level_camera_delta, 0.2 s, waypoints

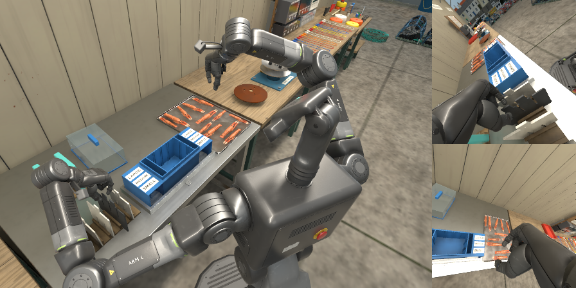R 22 444 784, 1 100 0, -41 0 91, 19, tips 15 23 124, 15 71 125, 7 44 75, -10 40 66, -21 39 59. L -334 761 527, 0 100 0, -59 0 -81, 10, tips 15 -29 124, 15 -64 125, 6 -44 74, -10 -40 66, -21 -39 60. Base. Camera 1753, 5 68 73, 100 -7 0

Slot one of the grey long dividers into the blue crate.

R500500500t500500500i500500500m500500500r500500500l500500500 L499505500500500500501t500500501i500499500m500500499r500500500l501500500 B500500500
